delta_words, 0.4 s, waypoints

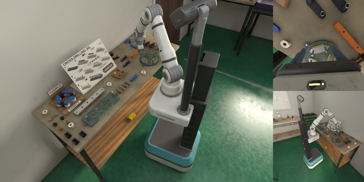R -50 1046 1376, 0 100 0, -18 0 98, 92. Base. Camera 1136, -6 75 66, 100 8 0

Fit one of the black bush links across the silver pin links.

R left 67 down 4 near 10 cw 26 B500500500
